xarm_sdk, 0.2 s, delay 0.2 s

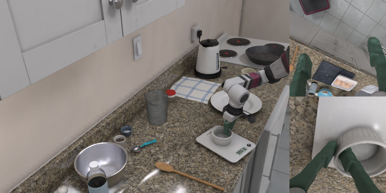R 251 -354 963, 8 -15 -98, 87 50 0, 5. L 269 288 1355, 0 0 -100, 0 100 0, 100. Camera 798 645 1803, -15 -85 -50, -98 20 -6
right.set_servo_cartesian([251.2, -353.9, 962.7, -179.8, 10.0, 119.9])
right.set_gripper_position(42)
left.set_servo_cartesian([269.4, 288.1, 1354.9, -179.8, 0.2, -180.0])
left.set_gripper_position(850)

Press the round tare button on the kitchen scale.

right.set_servo_cartesian([251.1, -354.2, 961.5, -179.8, 10.0, 119.9])
right.set_gripper_position(255)
left.set_servo_cartesian([269.7, 287.8, 1354.7, -179.8, 0.2, -180.0])
